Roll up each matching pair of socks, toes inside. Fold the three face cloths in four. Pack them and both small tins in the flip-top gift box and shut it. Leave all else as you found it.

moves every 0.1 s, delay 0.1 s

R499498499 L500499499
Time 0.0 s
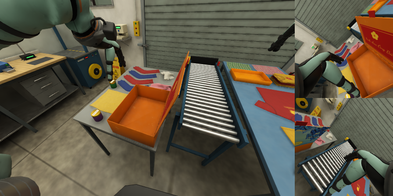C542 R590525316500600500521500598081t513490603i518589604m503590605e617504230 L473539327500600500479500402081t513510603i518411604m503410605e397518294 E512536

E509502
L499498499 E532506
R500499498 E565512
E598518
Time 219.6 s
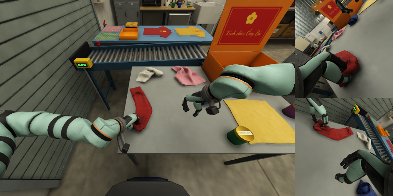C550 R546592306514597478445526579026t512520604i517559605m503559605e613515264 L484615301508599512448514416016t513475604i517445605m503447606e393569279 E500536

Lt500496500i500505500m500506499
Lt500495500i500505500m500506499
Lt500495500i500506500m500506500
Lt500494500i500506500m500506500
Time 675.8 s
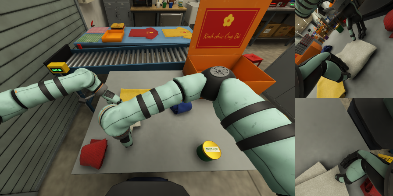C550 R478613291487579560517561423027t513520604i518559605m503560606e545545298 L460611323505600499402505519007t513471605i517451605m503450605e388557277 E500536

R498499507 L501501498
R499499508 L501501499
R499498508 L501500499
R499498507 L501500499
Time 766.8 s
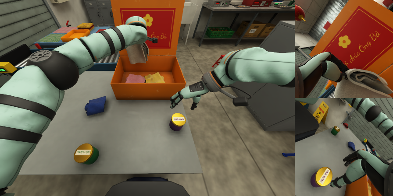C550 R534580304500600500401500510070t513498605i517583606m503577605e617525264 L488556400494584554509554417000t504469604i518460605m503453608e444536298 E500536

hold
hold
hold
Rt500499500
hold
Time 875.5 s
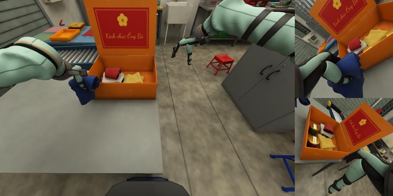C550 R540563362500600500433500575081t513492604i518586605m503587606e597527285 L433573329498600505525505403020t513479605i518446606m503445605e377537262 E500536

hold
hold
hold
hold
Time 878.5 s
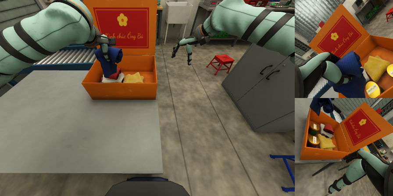C550 R540563362500600500433500575081t513492604i518586605m503587606e597527285 L458555353499598520505521402020t513479605i518446606m503446605e399538285 E500536

L516498525505503500500
L513498523505503500500
L510500522505503500500
L509501521505503500500
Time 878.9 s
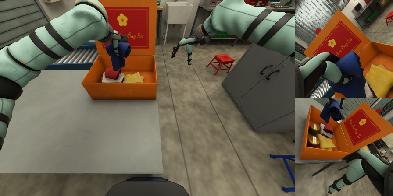C550 R540563362500600500433500575081t513492604i518586605m503587606e597527285 L466554366500596526500526404020t513479605i518446606m503446605e408541291 E500536

L508504522505503500500
L507507523505504499500
L506509523506504499500
L506511523506503499500
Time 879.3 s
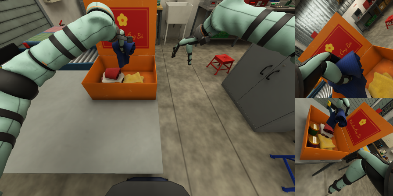C550 R540563362500600500433500575081t513492604i518586605m503587606e597527285 L470557377501595532495532405020t513479605i518446606m503446605e414544294 E500536

L506513522505503499500
L505514521505503500500
L505515520506503500500
L504516518506502499500
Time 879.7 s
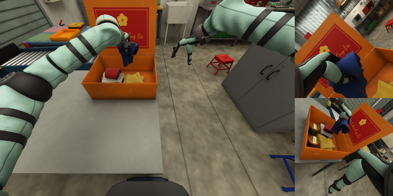C550 R540563362500600500433500575081t513492604i518586605m503587606e597527284 L473562386503593538492538408020t513479605i518446606m503446605e420548296 E500536

L503516516505502499500
L502516514504502499500
L502515511504502499500
L501514508504502499500
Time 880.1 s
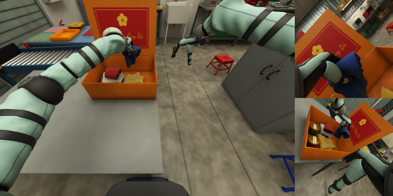C550 R540563362500600500433500575081t513492604i518586605m503587606e597526284 L475570396506590544488544411020t513479605i518446606m503446605e425553297 E500536

L500514505503502500500
L499514504502501500500
L500515503502501499500
L501516502502501499500
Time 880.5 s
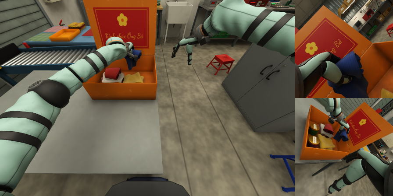C550 R540563362500600500433500575081t513492604i518586605m503587606e597526284 L476577400507588547486548413020t513479605i518446606m503446605e427556297 E500536

L500517501502501500500
L499516501502501500500
L500515501
L500514501501501500500
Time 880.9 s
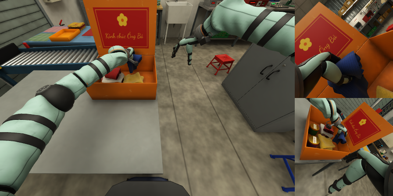C550 R540563362500600500433500575081t513492604i518586605m503587606e597527284 L476584401508587549485550415020t513479605i518446606m503446605e428561297 E500536

L500510500
L500507499501500500500
hold
hold
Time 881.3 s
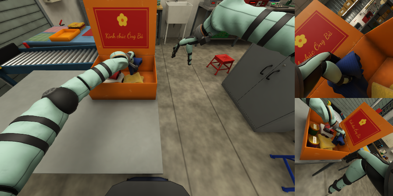C550 R540563362500600500433500575081t513492604i518586605m503587606e597526284 L476591402509586550484551416020t513479605i518446606m503446605e430564296 E500536

hold
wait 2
L498498497
hold
hold
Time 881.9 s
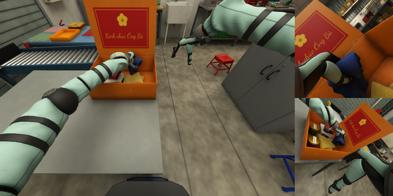C550 R540563362500600500433500575081t513492604i518586605m503587606e597527284 L476591402509586551485551416020t513479605i518446606m503446605e430564296 E500536

hold
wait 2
L500499495499500500500e501496501
L500499493498500500500
L499499492496499500500
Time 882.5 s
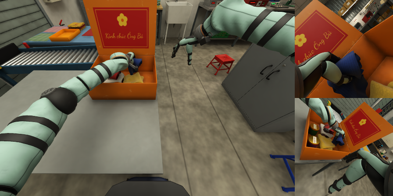C550 R540563362500600500433500575081t513492604i518586605m503587606e597527284 L476591401509586550485550415020t513479605i518446606m503446605e429563296 E500536

L499499490495499501500
L499499490495499501500
L500500490495499501500
L500500490495499501500
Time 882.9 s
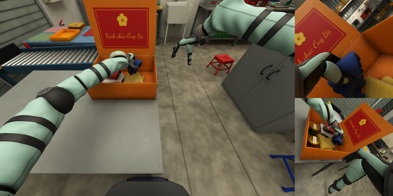C550 R540563362500600500433500575081t513492604i518586605m503587606e597527284 L476592398507590544486544411020t513479605i518446606m503446605e427562296 E500536

L499500490495499501500
L499500490495499500500
L499501489495499500500
L499501489494499501500
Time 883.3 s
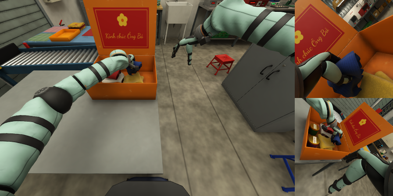C550 R540563362500600500433500575081t513492604i518586605m503587606e597527284 L476593394506593537487537408020t513479605i518446606m503446605e426562296 E500536

L500502490494499501500
L500502490494499501500
L500502490494499501500
L500502490494499501500
